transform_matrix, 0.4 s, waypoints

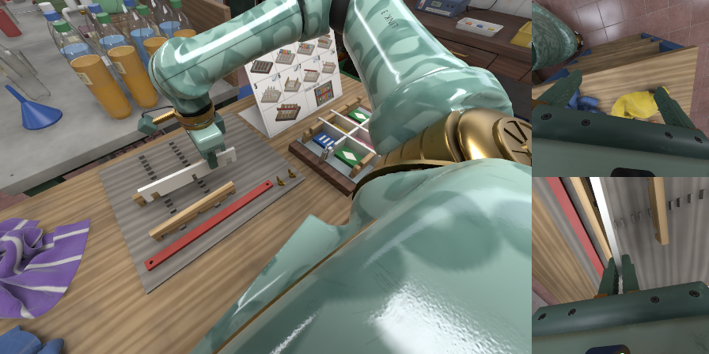R 437 -194 953, 1 0 -100, 97 -24 1, 7. L 205 579 1012, 1 0 -100, 58 82 0, 110. Base. Head -48 54. Camera 137 -54 1310, 39 -44 -81, -74 -67 0
right matrix: 0.244 0.970 0.012 0.437 0.970 -0.244 0.000 -0.194 0.003 0.011 -1.000 0.953; gripper: 0.007
left matrix: -0.818 0.575 0.010 0.205 0.575 0.818 -0.002 0.579 -0.010 0.004 -1.000 1.012; gripper: 0.110
base: 0.000 0.000 0.000
head: -0.836 0.943

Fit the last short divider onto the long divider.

right matrix: 0.637 0.771 0.001 0.368 0.771 -0.637 -0.010 -0.341 -0.007 0.008 -1.000 0.980; gripper: 0.000
left matrix: -0.818 0.575 0.011 0.205 0.575 0.818 -0.001 0.578 -0.009 0.005 -1.000 1.012
